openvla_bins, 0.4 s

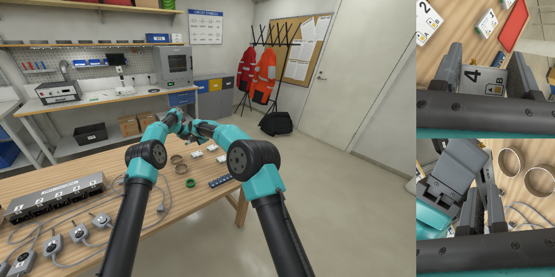R -82 1 925, -50 26 83, 49 87 3, 9. L -89 -8 997, 74 42 53, 67 -35 -65, 55. Camera 722, 0 -84 -54

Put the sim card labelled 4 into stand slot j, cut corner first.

126 129 131 127 128 128 0 128 128 128 128 128 128 112
